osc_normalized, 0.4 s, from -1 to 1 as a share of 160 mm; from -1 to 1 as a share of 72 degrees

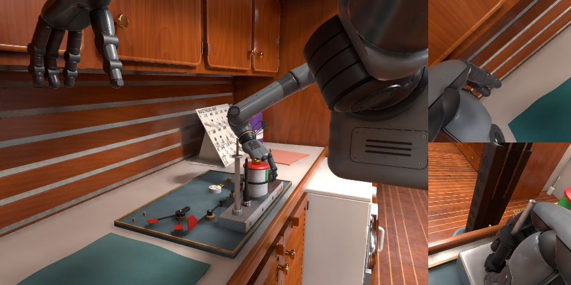R 394 -348 69, -25 -18 -95, -69 72 4, 27, tips 16 24 123, 25 68 124, 6 68 125, -13 42 58. L 429 335 396, 0 0 -100, -100 0 0, 96, tips 17 13 122, 29 -106 123, 6 -107 125, -18 -107 121. Base. Camera 48 630 390, 49 -85 -20, -87 -50 -1

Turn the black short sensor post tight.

[-0.003, 0.008, -0.005, -0.001, 0.001, 0.650, 0.42, 0.006, 0.001, 0.000, 0.001, 0.006, 0.000, 0.000, 0.000, 0.000, 0.001, -0.008, 0.041, 0.000, 0.000, 0.000, 0.000, 0.000, 0.000, -1.00, 0.000, 0.000, 0.000, 0.000, 0.000, 0.000, 0.000, 0.000, 0.000, 0.000, 0.000, 0.000, 0.000, 0.000, 0.000]
